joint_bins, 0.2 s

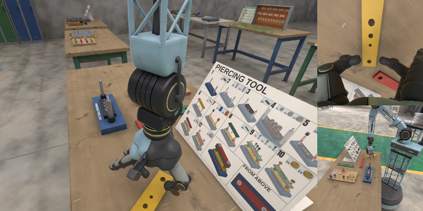R joints 77 53 -2 128 -47 -2 -98, 146 -450 43, 0 0 -100, 41 91 0, 48, tips 0 -36 158, 30 125 157, 0 34 160, -30 123 158. Torso joints 733. Base. Camera -144 -483 471, 84 9 -54, 11 -99 1

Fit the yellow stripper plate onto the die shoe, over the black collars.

125 132 125 126 128 124 128 80 128 128 128 128 128 128 128 128 128 128 127 129 128 128 128 128
